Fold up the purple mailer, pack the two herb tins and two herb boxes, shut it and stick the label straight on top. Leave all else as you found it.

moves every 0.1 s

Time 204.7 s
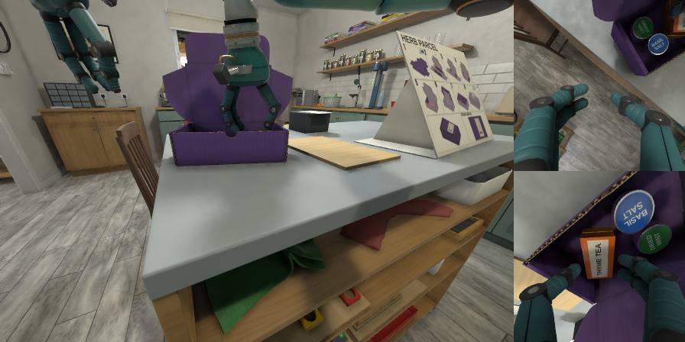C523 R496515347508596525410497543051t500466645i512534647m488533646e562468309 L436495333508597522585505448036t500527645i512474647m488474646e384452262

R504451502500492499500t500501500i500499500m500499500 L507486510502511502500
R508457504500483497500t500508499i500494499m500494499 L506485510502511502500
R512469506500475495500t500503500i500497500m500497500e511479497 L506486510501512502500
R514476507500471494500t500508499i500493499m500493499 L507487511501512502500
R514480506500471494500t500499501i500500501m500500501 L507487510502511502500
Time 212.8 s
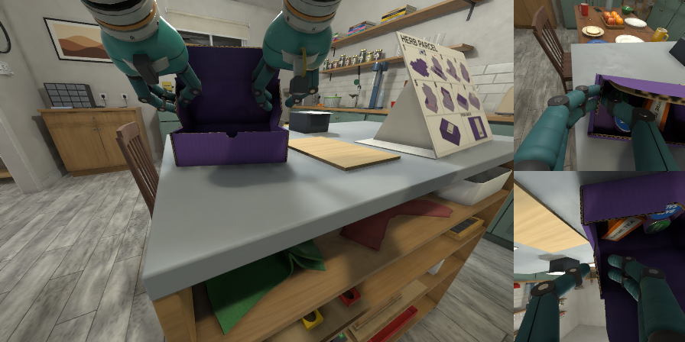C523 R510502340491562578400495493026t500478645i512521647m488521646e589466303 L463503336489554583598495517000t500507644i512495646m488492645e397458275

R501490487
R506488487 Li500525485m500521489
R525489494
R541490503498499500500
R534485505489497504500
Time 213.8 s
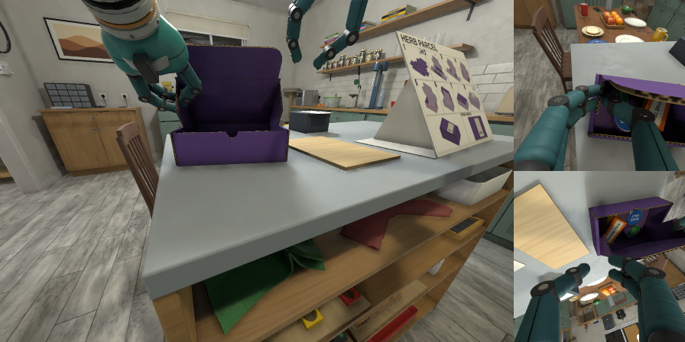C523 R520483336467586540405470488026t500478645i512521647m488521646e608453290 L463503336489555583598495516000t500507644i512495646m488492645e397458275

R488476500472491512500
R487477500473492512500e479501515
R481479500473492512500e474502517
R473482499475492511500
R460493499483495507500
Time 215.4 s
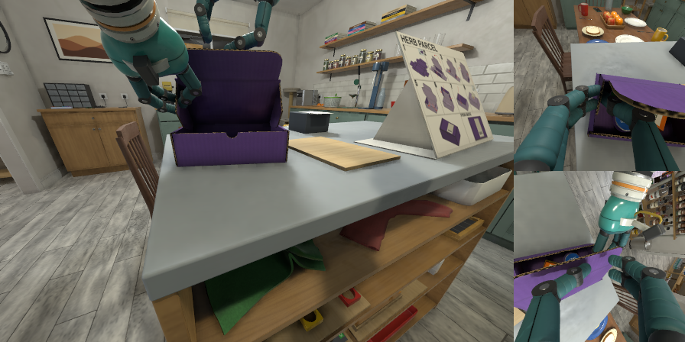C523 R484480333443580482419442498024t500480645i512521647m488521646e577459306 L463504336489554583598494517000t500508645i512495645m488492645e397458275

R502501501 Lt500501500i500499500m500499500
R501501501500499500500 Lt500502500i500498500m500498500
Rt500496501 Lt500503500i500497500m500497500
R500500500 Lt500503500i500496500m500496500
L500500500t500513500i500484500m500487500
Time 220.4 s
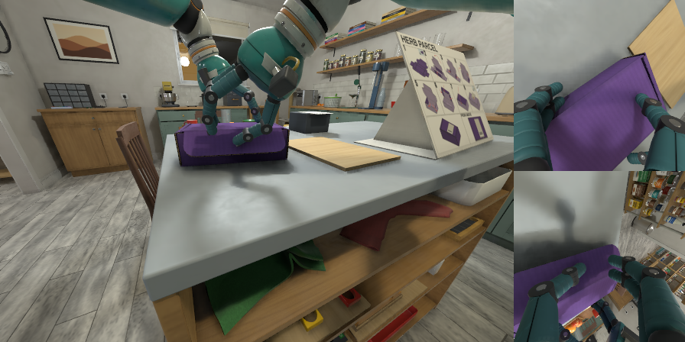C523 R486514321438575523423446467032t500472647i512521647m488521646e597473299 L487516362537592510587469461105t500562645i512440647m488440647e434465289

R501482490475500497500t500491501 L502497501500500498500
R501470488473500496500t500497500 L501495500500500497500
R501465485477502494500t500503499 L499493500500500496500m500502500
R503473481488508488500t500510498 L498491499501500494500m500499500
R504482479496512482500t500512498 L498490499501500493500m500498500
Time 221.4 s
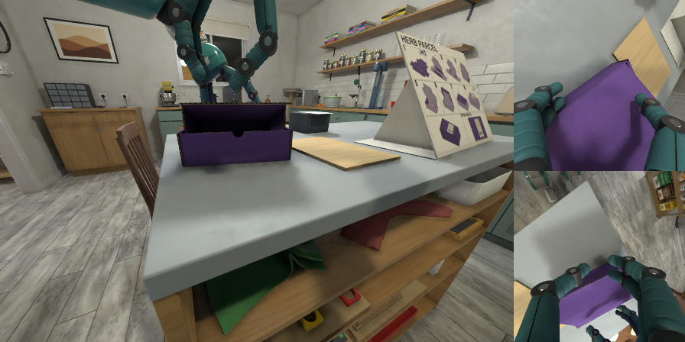C523 R487495309474597503404474512026t500477645i512521647m488521646e577451305 L488509362550586511581458459104t500562645i512440647m488441647e426466287

hold
R501500500500500500500
hold
R503505502498499499500 L500500500500499500500m500499500
R510516507493495499500 L502500501500495500500
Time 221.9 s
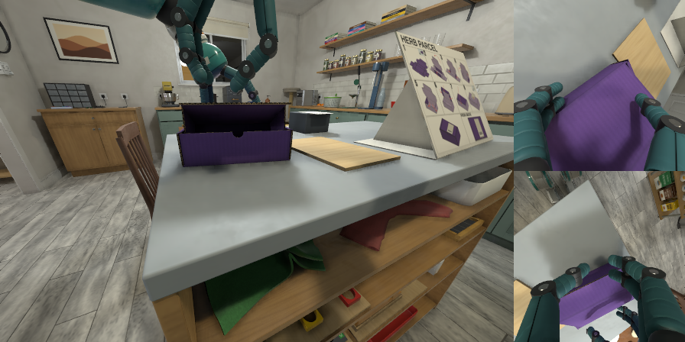C523 R488495309475597502404475512026t500477645i512521647m488521646e576452305 L488509362550586511581458460105t500562645i512440647m488440647e426466287

R512524508490494499500e508516501 L502500501500494500500
R507526506489497498500
R501521506491499498500 L501500500
R497513510 L500500500
R497508513500500500500 L500499500
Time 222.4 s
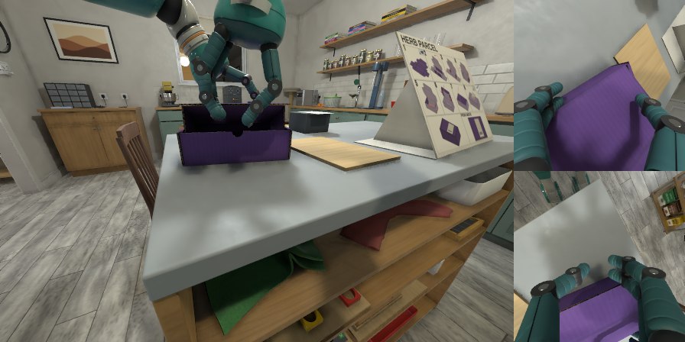C523 R490507314477596485403479509026t500477645i512521647m488520646e576459306 L488509362550586514583458464106t500562645i512440647m488438647e425465287

R498510514503500500500
R498511516506501501500 Lm500503500
R497509517509501502500m500503501 Lm500506501
R497507518510501502500 L501501498m500508501
R497504517509501502500m500504501 L502503498499499501500m500509502
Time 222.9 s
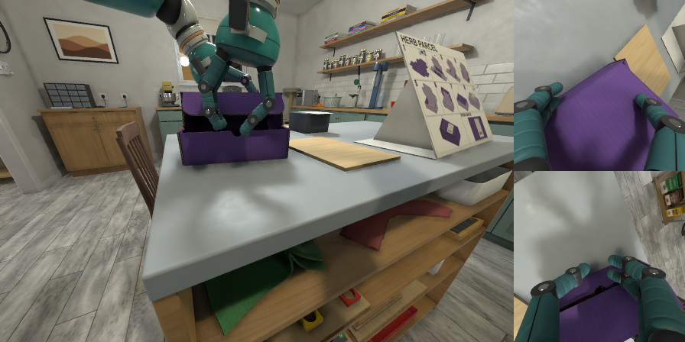C523 R489511321475597496403476506025t500477645i512521647m488519646e576461306 L488509363550586515583458463108t500562645i512440647m488434645e425465287

R497501515508501501500m500504501 L502504498498499502500m500510502
R498500512507501501500 L502505498498499502500m500510502
R498499510506501502500m500504501 L502507498498499502500t500498501i500501500m500507502
R499499507 L502509498498499504500t500492502i500504501m500506502
R500499505 L503511498498500505500t500488502i500507501m500508502
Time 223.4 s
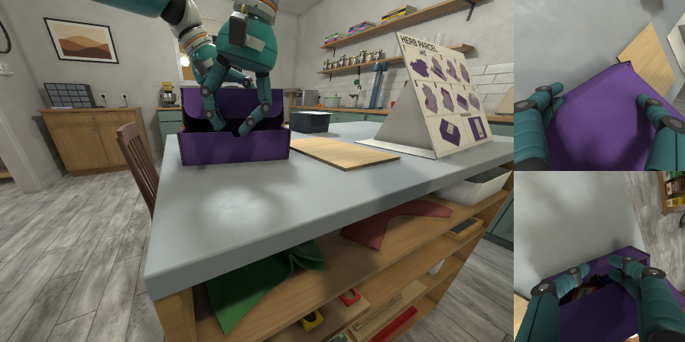C523 R488512326473596506404473504026t500477645i512521647m488521647e577462307 L488510363546588514585461465107t500564645i512442647m488439647e427465288

R500499503502501501500m500504500 L503513498498500506500
R500498502503501501500 L502513499498499506500m500507501
R500498501503501501500 L502511499498499505500t500494501i500500499
R500499500 L501510499t500497500i500498499m500503500
R500499499 L502511499499500504500t500498500i500496499m500502500
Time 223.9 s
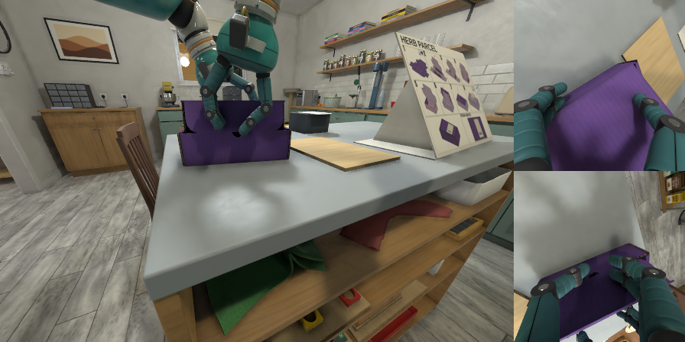C523 R488512327473596509404472504027t500477645i512521647m488522646e577462306 L488512363542590512587464466099t500559646i512446647m488442647e432465289

R500499499m500502501 L502511499t500499500m500501500
Lt500499501i500497500m500499500
Rm500501501 L503510498
Lt500499501i500498500
R501500501 Lm500499500
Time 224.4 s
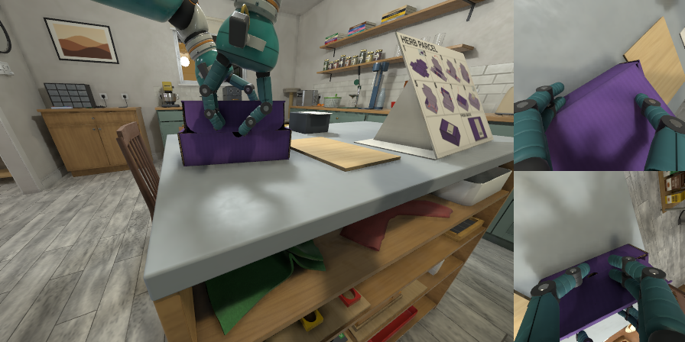C523 R488512326472596509404472504027t500477645i512521647m488522647e578461306 L488513363541590512587464467103t500562645i512442647m488442647e432465289

L504508498500500503500
R500500501499500500500 L502503498501500501500i500499500m500499500
R499500503498500499500 L500499497501501498500
R499500504498500499500m500501500 L499496497501501497500
R499500506 L499495498501500497500
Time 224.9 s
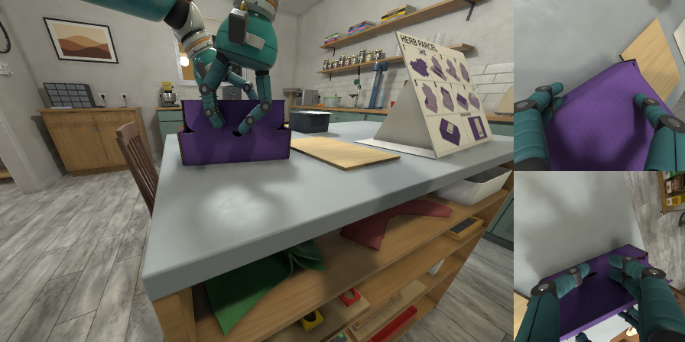C523 R488511327473596507404473504026t500477645i512521647m488521647e577461306 L488512363545588513585461465104t500560646i512441647m488437646e429465288

R499500507499500500500e496498501 L500496498501500498500t500501500i500499500m500501500
R499501507e496498501 Lm500503500
R499501506e498497500 L501499499m500504501
R499500505e498499500 Lm500506501
L501502499499499502500m500508501
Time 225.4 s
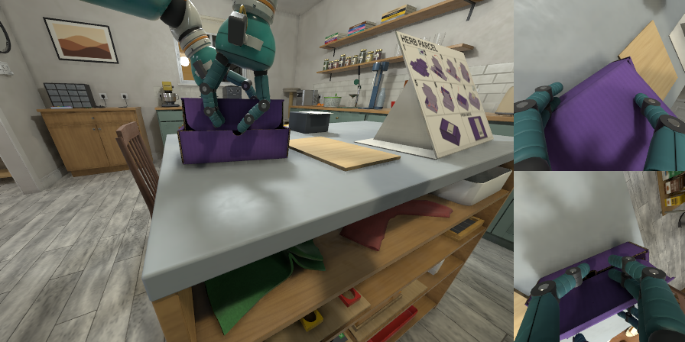C523 R487511329473596506404473503026t500477645i512521647m488521646e576460307 L488511363546588514585461464107t500561646i512440647m488434646e427465288

R500502502501501500500 L502505499498499503500
Rm500502501 L502505499498499504500m500509502
R501501501502501500500 L503507499498499505500m500509502
R501501500m500503501 L503508499498499505500m500509501
R501500499502501501500 L503510499499499504500t500496500m500509501
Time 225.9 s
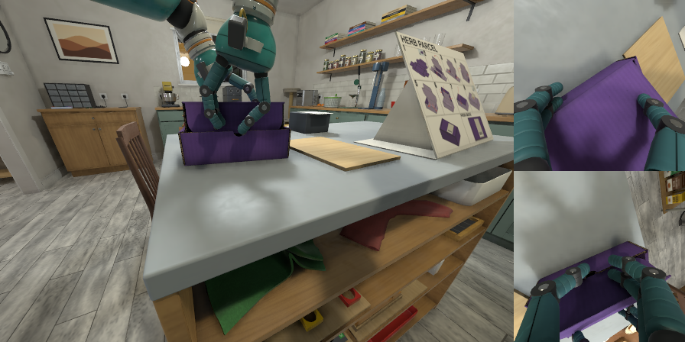C523 R487512328473596508404473503026t500477645i512521647m488520647e576461307 L488513363542590512587464466109t500565645i512440647m488438646e431465288

R501500499 L503509499499499504500m500509501
R501500499m500504501 L503508499t500494501
R500500500500500500500 Lt500493502
R500500501 Lt500492502m500507502
Rm500503500 L502506498500500502500
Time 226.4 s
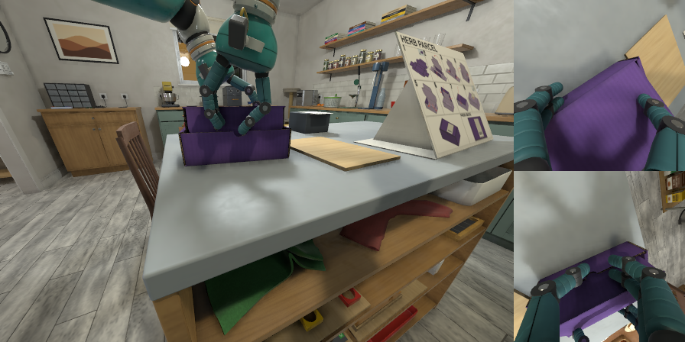C523 R488512328473596510404472503026t500477645i512521647m488521647e577460306 L488514363540591512588466467108t500565645i512440647m488440646e433465289

Lt500491502
Lt500491502
R501496498499499500500 L501507501500499502500t500491502
R504488494497497500500m500502500 L499507505499497502500t500490502
R505477492497497499500m500499500 L498506506499496502500
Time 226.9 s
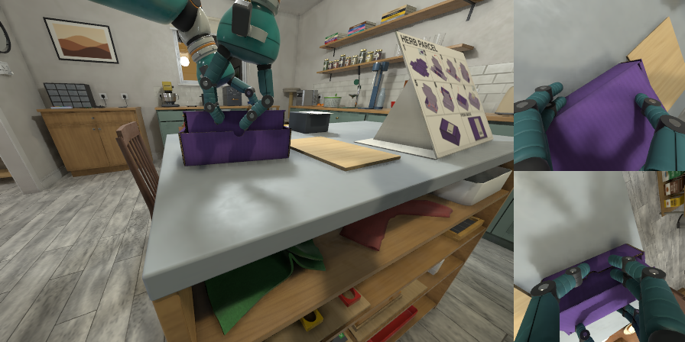C523 R489508326473596507404472501027t500477645i512521647m488523647e578460306 L488514365539591512589466469102t500561646i512440647m488444648e434465289

R503465494 L499505504
R502465506499500496500m500498500 L499505502501499503500m500498499
R503479526498500488500 L499505501m500495499
R503494538497500483500 Lm500494499
R502503539497501483500
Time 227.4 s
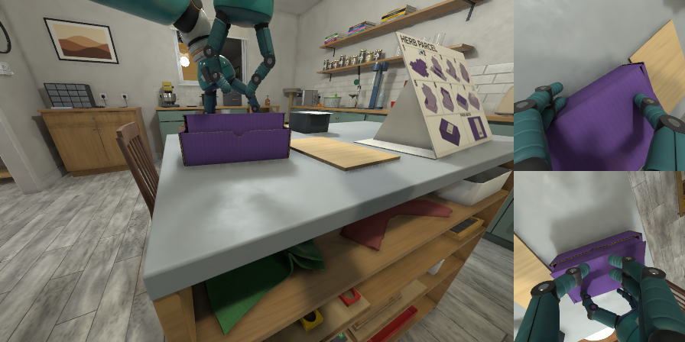C523 R491497336490600503400490502026t500478645i512521647m488522647e567452307 L488515365538591513590467470102t500560646i512440647m488441647e435465289

R502512529498501487500 Lt500495501
R502522514500500493500e485504501
R501529504 Lt500496501
R500533500 L500504501500500502500
R500530500 L499505501
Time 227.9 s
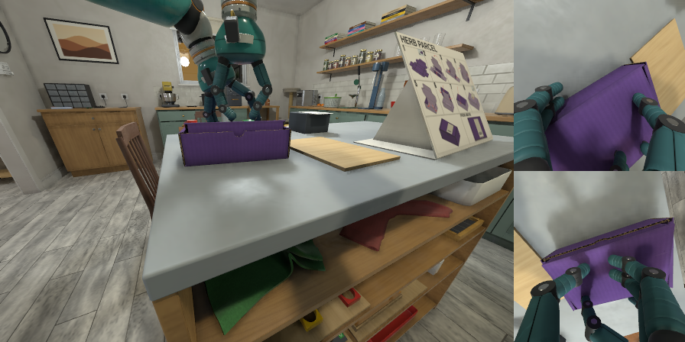C523 R491510341500600502400500502026t500478645i512520647m488521647e559456308 L487516365537592513590468470100t500558647i512440647m488440647e436465289

R500518501 Lt500499500
R500507501i500501500 Lt500502499
Lt500504499
Lt500504499
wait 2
R500504500 Lt500501500
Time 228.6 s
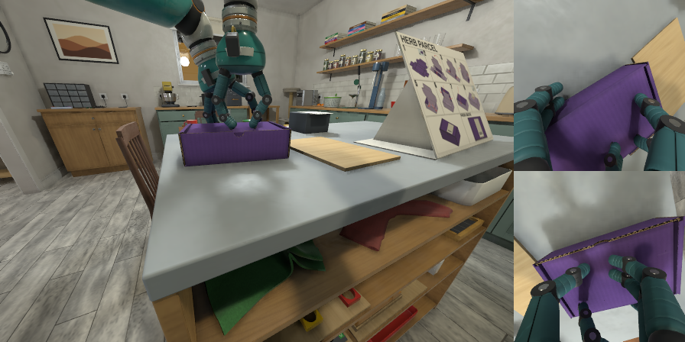C523 R491513342499600502400499502026t500478645i512521646m488521647e559458308 L487516365536592514590469470104t500561646i512440647m488440647e436465289

R500505500
hold
R501504500
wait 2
R502491495t500498500i500502500m500503500 L496478504t500491500i500507500m500508500
R503478491i500503500 L491459507500499501500t500487500i500511500m500511500
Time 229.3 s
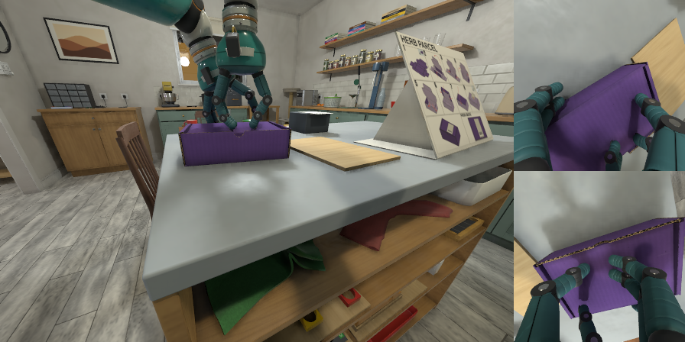C523 R491513341499600502400499502026t500478645i512521646m488521646e560458308 L487515365536592513590469470104t500561646i512440647m488440647e437464289

R502472491501498499500i500502500m500502500 L482462499501498503500m500511500
R502477492502495497500 L472477489502496505500t500493500i500511500m500511500
R500480493503492496500 L464483485503495505500t500496500i500511500m500511500
R500482494506487494500e496483497 L457486479503494506500t500496500i500511500m500512500
R502486496509483491500e496483496 L451489472504493508500t500494500i500511500m500512500
